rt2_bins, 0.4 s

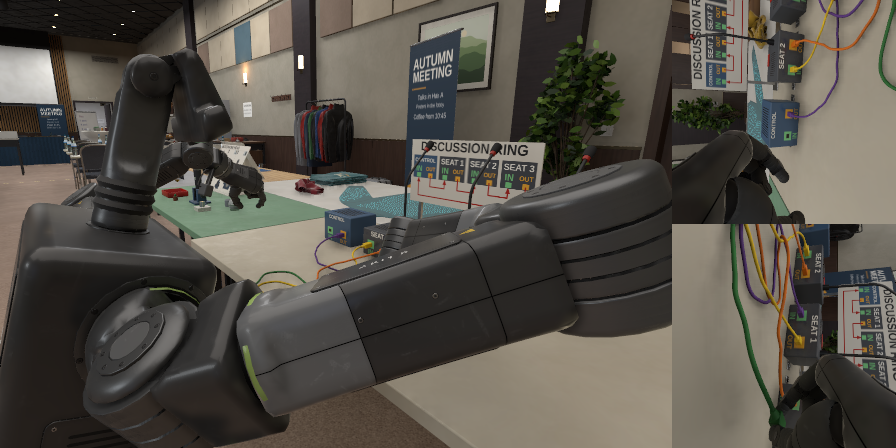R 601 -140 58, 61 -36 -71, 55 83 5, 2, tips 13 34 124, 16 58 125, 6 45 63, -10 43 56, -22 42 51. L 469 441 162, 30 59 -75, -89 45 0, 19, tips 15 -23 124, 16 -70 125, 6 -43 74, -10 -40 66, -21 -39 60. Base. Camera 33 -520 365, 59 77 -24, 80 -61 0

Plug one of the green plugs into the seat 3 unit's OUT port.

0 147 109 128 127 129 182 255 128 128 128 128 128 128 128 128 128 128 128 128 128 128 128 128 128 128 128 128 128 206 128 128 128 128 128 128 128 128 128 128 128 128 128 128 128 128 128 128
